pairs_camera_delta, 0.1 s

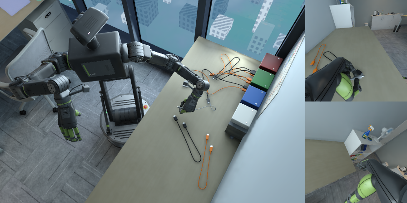R -328 111 1094, 8 44 89, 10 89 -45, 96, tips 15 -12 123, 21 106 124, 4 106 125, -13 107 122, -28 104 102. L 179 46 1591, -43 28 86, 23 -89 40, 0, tips 18 -34 106, 19 -55 109, 6 -45 63, -11 -43 56, -22 -42 51. Base. Camera 1526, -8 -44 -89

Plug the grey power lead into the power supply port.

R: position x=-2 y=+4 z=+0 rotation rx=+0.1 ry=+0.1 rz=+0.0 | L: position x=-1 y=+2 z=-1 rotation rx=+0.1 ry=+0.1 rz=+0.0 grip=-1 thumb thumb_x=+0 thumb_y=-5 thumb_z=-3 index index_x=+1 index_y=+5 index_z=-3 middle middle_x=+0 middle_y=+0 middle_z=+0 ring ring_x=+0 ring_y=+0 ring_z=+0 little little_x=+1 little_y=+0 little_z=+0 | base forward=+0 left=+0 turn_left=+0.0
